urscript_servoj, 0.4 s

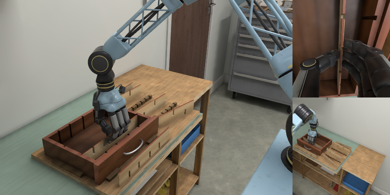R joints 26 46 41 103 -36 52 -150, 694 50 86, -10 0 -99, -99 -5 10, 0, tips 0 -14 175, 30 10 178, 0 10 178, -30 10 178. Torso joints 468. Base. Camera 60 725 700, 52 -73 -45, -81 -59 1
servoj([0.4462, 0.8003, 0.7221, 1.7999, -0.6334, 0.9068, -2.6106])
rq_move(254)
set_thumb([0.000, -0.014, 0.175])
set_index([0.030, 0.010, 0.178])
set_middle([0.000, 0.010, 0.178])
set_ring([-0.030, 0.010, 0.178])
set_torso([0.468])
set_base([0.000, 0.000, 0.0000])

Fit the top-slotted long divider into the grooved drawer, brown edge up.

servoj([0.4428, 0.8066, 0.7160, 1.8033, -0.6409, 0.8954, -2.6057])
rq_move(255)
set_thumb([0.000, -0.015, 0.175])
set_index([0.030, 0.009, 0.178])
set_middle([0.000, 0.009, 0.178])
set_ring([-0.030, 0.009, 0.178])
set_base([0.000, 0.000, 0.0002])
